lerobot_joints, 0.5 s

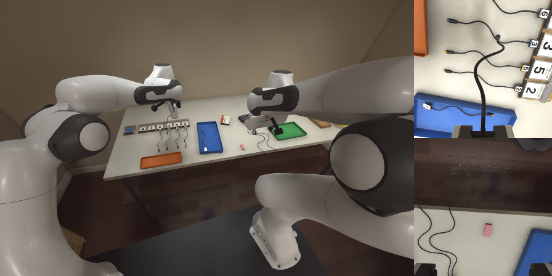R joints -18 -36 2 157 2 58 -16, 389 -449 239, 0 0 -100, 0 100 0, 80. L joints 23 39 13 71 -9 68 -49, 692 -36 213, 3 -2 -100, 100 9 3, 17. Camera -84 -23 720, 70 -20 -68, -28 -96 0
{"right_j1.pos": -17.6, "right_j2.pos": -35.7, "right_j3.pos": 2.4, "right_j4.pos": 157.4, "right_j5.pos": 1.5, "right_j6.pos": 58.2, "right_j7.pos": -16.5, "right_grip.pos": 100, "left_j1.pos": 23.3, "left_j2.pos": 39.0, "left_j3.pos": 12.8, "left_j4.pos": 71.4, "left_j5.pos": -8.7, "left_j6.pos": 68.2, "left_j7.pos": -48.7, "left_grip.pos": 21}

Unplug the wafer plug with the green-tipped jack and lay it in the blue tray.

{"right_j1.pos": -17.6, "right_j2.pos": -35.6, "right_j3.pos": 2.3, "right_j4.pos": 157.4, "right_j5.pos": 1.6, "right_j6.pos": 58.3, "right_j7.pos": -16.5, "right_grip.pos": 100, "left_j1.pos": 27.4, "left_j2.pos": 44.0, "left_j3.pos": 17.8, "left_j4.pos": 66.7, "left_j5.pos": -18.6, "left_j6.pos": 61.1, "left_j7.pos": -77.3, "left_grip.pos": 0}
